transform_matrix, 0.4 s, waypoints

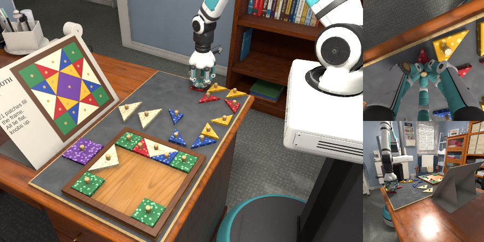R 480 -269 43, 0 0 -100, -6 100 0, 13, tips 0 -14 147, 14 -4 147, 9 12 147, -8 12 147, -14 -4 147. Base. Camera 241 770 704, 23 -74 -63, -95 -30 1
matrix: -0.998 -0.060 0.000 0.480 -0.060 0.998 -0.001 -0.269 0.000 -0.001 -1.000 0.043; gripper: 0.013; thumb: 0.000 -0.014 0.147; index: 0.014 -0.004 0.147; middle: 0.009 0.012 0.147; ring: -0.008 0.012 0.147; little: -0.014 -0.004 0.147
base: 0.000 0.000 0.000

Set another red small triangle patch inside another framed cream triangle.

matrix: -0.998 -0.060 0.000 0.480 -0.060 0.998 -0.001 -0.268 0.000 -0.001 -1.000 0.047; gripper: 0.000; thumb: 0.000 -0.006 0.144; index: 0.004 -0.002 0.142; middle: 0.003 0.004 0.142; ring: -0.002 0.002 0.142; little: -0.003 -0.001 0.142
base: 0.000 0.000 -0.001
